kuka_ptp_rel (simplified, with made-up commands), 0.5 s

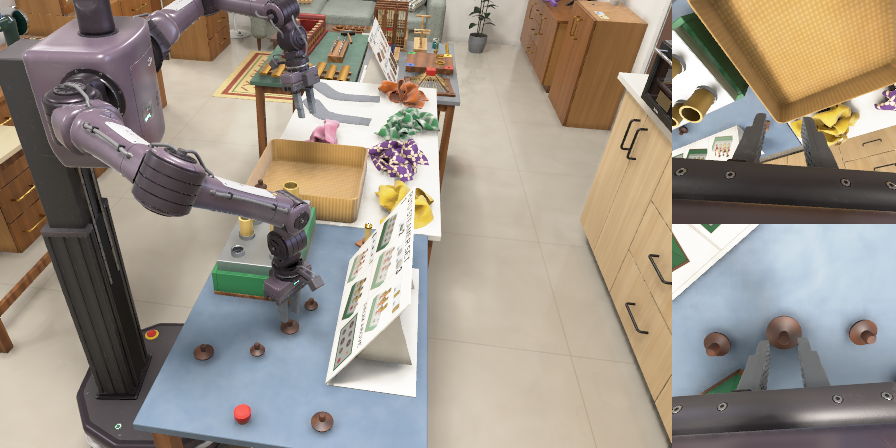R joints 89 46 -124 94 -56 -3 -5, 462 -266 58, 0 0 -100, -62 -78 0, 28. L joints 123 70 -118 110 -74 12 90, 483 307 306, 20 -17 -96, 66 76 0, 36. Torso joints 798. Base. Camera 537 -1143 937, 2 81 -58, 100 -1 3

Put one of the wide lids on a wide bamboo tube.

R: PTP_REL {A1 -2.52, A2 -1.18, A3 -0.27, A4 -2.46, A5 2.08, A6 -0.43, A7 -0.92}
